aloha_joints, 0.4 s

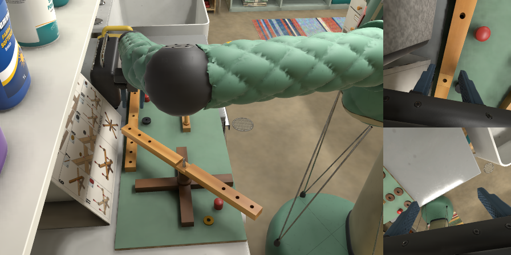R joints 110 59 -105 109 -80 88 -131, 733 -334 270, 0 0 -100, 0 -100 0, 110. L joints 98 37 -115 101 86 -68 -7, 800 152 55, 9 3 -100, -94 -32 -10, 45. Torso joints 700. Camera 399 1017 769, 17 -73 -66, -97 -24 1
[1.708, 0.649, -2.004, 1.766, 1.501, -1.189, -0.122, 0.41, 1.916, 1.025, -1.841, 1.911, -1.402, 1.535, -2.282, 1.00, 0.700]

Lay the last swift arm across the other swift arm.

[1.675, 0.642, -2.009, 1.753, 1.473, -1.169, -0.115, 0.41, 1.916, 1.025, -1.841, 1.911, -1.402, 1.535, -2.282, 1.00, 0.700]
